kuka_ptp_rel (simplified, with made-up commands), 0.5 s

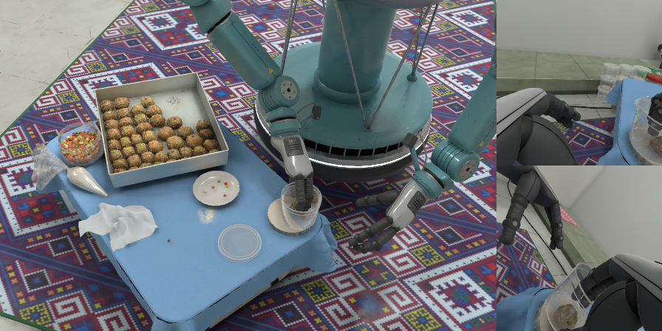R joints 39 17 -91 63 -63 -39 113, 409 -38 42, 23 11 -97, 85 46 26, 40, tips 15 19 125, 21 74 125, 5 74 126. L joints 29 15 -51 39 3 29 74, 428 93 38, 3 -75 -66, -100 -4 0, 95, tips 15 8 124, 21 -102 125, 4 -102 126. Torso joints 25. Camera 1102 39 851, -67 -18 -72, -28 96 2

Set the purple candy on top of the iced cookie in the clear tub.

R: PTP_REL {A1 0.59, A2 2.76, A3 -0.59, A4 6.62, A5 4.39, A6 -2.08, A7 -5.01}
R: GRIP(40.0)
L: PTP_REL {A1 -0.19, A2 0.29, A3 0.08, A4 0.78, A5 0.03, A6 -0.39, A7 -0.05}
L: GRIP(95.2)
SET_torso({t1 -0.9})
